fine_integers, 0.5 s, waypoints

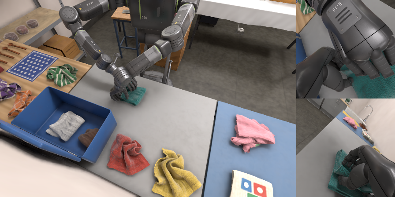R 462 -30 813, 6 30 -95, 20 93 31, 30, tips 15 24 124, 21 69 125, 4 70 125, -12 69 122, -28 72 109. L 554 -54 813, 7 30 -95, 20 93 31, 30, tips 15 -24 124, 21 -70 125, 4 -69 125, -12 -70 122, -27 -71 110. Base. Camera 969 207 1514, -53 -14 -84, -25 97 0
46180,-3046,81263,3249,30532,4882,3035,1497,2407,12446,2108,6910,12519,396,6973,12507,-1242,6920,12203,-2788,7157,10907,55350,-5362,81312,3212,30536,4785,3040,1504,-2417,12416,2098,-6971,12501,399,-6943,12512,-1244,-6967,12172,-2714,-7144,10952,0,0,0

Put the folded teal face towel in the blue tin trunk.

45932,-4060,81454,3246,30533,4886,3035,1492,2420,12448,2103,6895,12518,393,6984,12494,-1240,6927,12200,-2782,7167,10905,55069,-6328,81472,3212,30536,4784,3066,1506,-2430,12416,2098,-6949,12496,395,-6937,12516,-1241,-6974,12169,-2709,-7152,10950,2,1,1
